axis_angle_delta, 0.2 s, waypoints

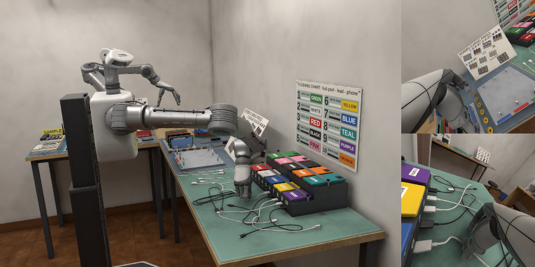R 563 -309 10, 13 -6 -99, -56 -83 -2, 6, tips 17 34 122, 18 67 123, 7 47 80, -11 43 71. L 356 449 332, 0 0 -100, -100 0 0, 104, tips 9 10 133, 25 -112 135, 6 -113 135, -11 -113 131. Base. Camera 86 -1536 633, 22 95 -24, 97 -24 -5

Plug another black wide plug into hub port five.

right position: 0.0 0.0 1.6; gripper: 0.7; thumb: 0.0 0.0 0.0; index: 0.0 0.0 0.0; middle: 0.0 0.0 0.0; ring: 0.0 0.0 0.0
left position: 0.0 0.0 0.0; rotation: 0.58 -0.81 -0.03 0.1
base: 0.0 0.0 0.0
